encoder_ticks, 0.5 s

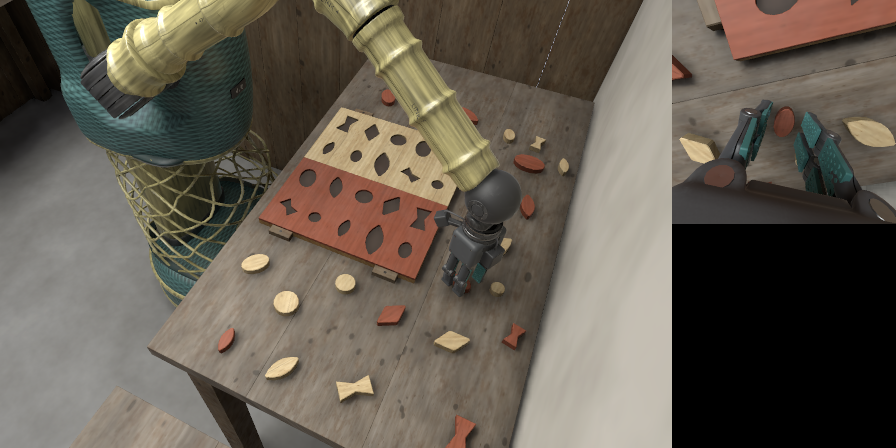R joints 131 -12 -17 80 26 -56 9, 882 -233 35, 0 0 -100, 44 90 0, 41. Torso joints 476. Base. Camera 906 -813 852, -29 55 -78, 88 47 0
3535,1911,1853,2958,2339,1416,2148,41,476,0,0,2048

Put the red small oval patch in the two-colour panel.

3529,1913,1855,2959,2340,1424,2147,1,476,0,0,2048
